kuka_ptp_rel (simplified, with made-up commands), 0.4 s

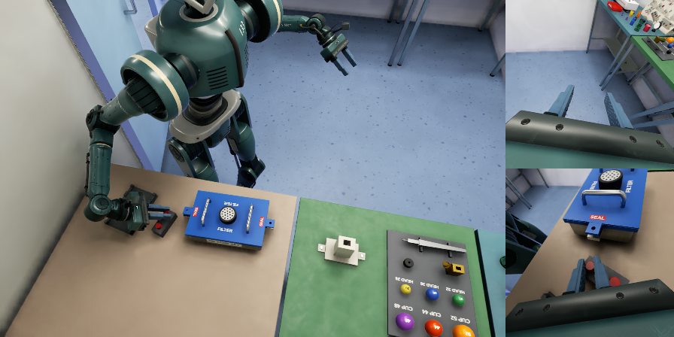R joints -51 10 54 114 93 -92 82, 125 -375 899, 43 63 -65, 82 -57 0, 16. L joints -49 26 50 130 -112 48 -20, 307 470 1004, 82 -1 -57, 0 -100 1, 57. Torso joints 496. Base. Camera 646 -546 1840, -35 42 -83, 79 61 -3

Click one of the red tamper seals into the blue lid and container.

R: PTP_REL {A1 -0.61, A2 0.15, A3 0.98, A4 1.44, A5 0.95, A6 -0.47, A7 1.24}
R: GRIP(0.0)
